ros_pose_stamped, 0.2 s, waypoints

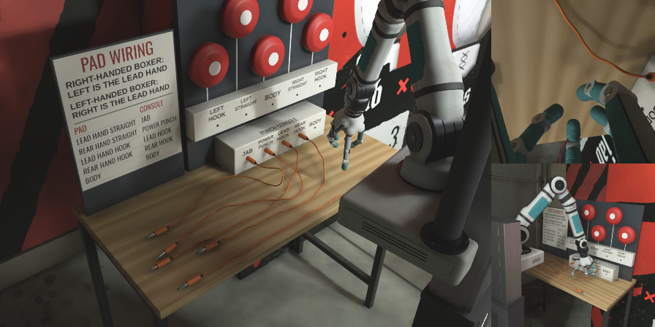R 457 -282 92, 24 -18 -95, 58 -76 29, 103, tips 0 -119 127, 19 -7 147, 18 25 147, -18 25 147, -20 -6 146. Base. Camera -245 955 942, 56 -61 -56, -73 -68 1
pose: {position: {x: 0.4570, y: -0.2820, z: 0.0918}, orientation: {x: 0.934, y: 0.324, z: 0.086, w: 0.124}}
gripper: {position: 0.1035}
thumb: {thumb_x: 0.0000, thumb_y: -0.1187, thumb_z: 0.1270}
index: {index_x: 0.0194, index_y: -0.0065, index_z: 0.1470}
middle: {middle_x: 0.0177, middle_y: 0.0247, middle_z: 0.1467}
ring: {ring_x: -0.0175, ring_y: 0.0246, ring_z: 0.1466}
little: {little_x: -0.0197, little_y: -0.0058, little_z: 0.1463}
base: {forward: 0.0000, left: 0.0000, turn_left: 0.000}

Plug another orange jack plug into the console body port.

pose: {position: {x: 0.4273, y: -0.2839, z: 0.0899}, orientation: {x: 0.962, y: 0.232, z: 0.079, w: 0.119}}
gripper: {position: 0.1039}
thumb: {thumb_x: 0.0000, thumb_y: -0.1187, thumb_z: 0.1269}
index: {index_x: 0.0193, index_y: -0.0066, index_z: 0.1470}
middle: {middle_x: 0.0177, middle_y: 0.0248, middle_z: 0.1467}
ring: {ring_x: -0.0176, ring_y: 0.0247, ring_z: 0.1466}
little: {little_x: -0.0199, little_y: -0.0055, little_z: 0.1468}
base: {forward: 0.0000, left: 0.0001, turn_left: 0.000}
